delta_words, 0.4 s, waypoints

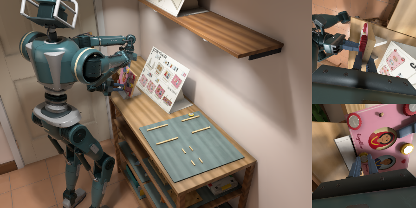R -246 1023 1741, 85 31 42, 28 -95 14, 21. L -214 930 1810, -18 93 -33, 85 31 43, 12. Base. Camera 1879, -1 55 83, 100 1 0

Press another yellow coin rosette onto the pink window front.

R left 7 near 3 tipaway 0 close 21 L left 2 down 8 near 2 cw 1 tipleft 1 close 12
